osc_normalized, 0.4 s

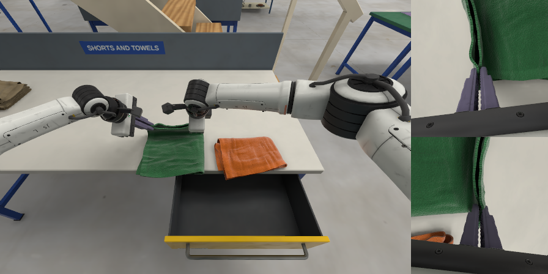R 616 38 890, 49 8 -87, 87 0 49, 5. L 607 220 886, 49 -23 -84, -87 0 -50, 5. Base. Head 0 49. Camera 148 0 1356, 65 0 -76, 0 -100 0

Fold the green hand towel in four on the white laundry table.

[-0.247, 0.011, -0.086, -0.022, -0.149, -0.011, 1.00, -0.256, 0.014, -0.085, -0.031, -0.145, -0.023, 1.00, 0.000, 0.000, 0.000, 0.000, 0.000]
